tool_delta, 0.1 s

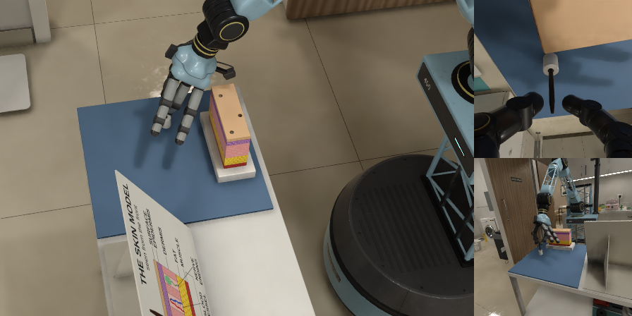R -67 1313 1170, -44 90 -6, 2 -6 -100, 21, tips 0 -23 176, 30 125 157, 0 21 178, -30 125 157. Camera 2237, 6 79 61, 100 -7 0

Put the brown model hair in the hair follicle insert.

R504499507500500500491t500505500i500500500m500495500r500501500
